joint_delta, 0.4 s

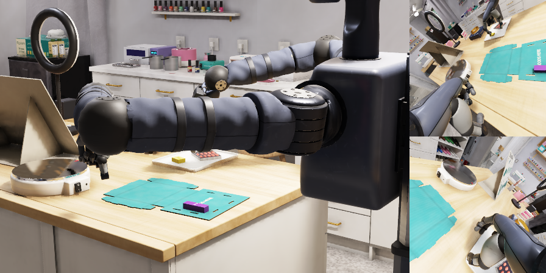R joints 102 40 -110 88 77 -46 40, 654 -178 79, 0 1 -100, 96 29 0, 51, tips 15 14 124, 24 80 125, 7 80 125, -10 40 66, -22 39 60. L joints 98 60 -98 105 91 -50 4, 556 220 107, 0 0 -100, -76 66 0, 27, tips 16 -18 106, 16 -76 107, 6 -44 74, -10 -40 66, -22 -39 60. Torso joints 671. Base. Camera -500 1237 538, 59 -78 -23, -80 -60 -2

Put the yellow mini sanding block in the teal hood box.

R475436484299477456623501t500500500i500501500m500500500r500500500l500500500 L502500501500503497499499t500500500i500500500m500500500r500500500l500500500 T498 B500500500
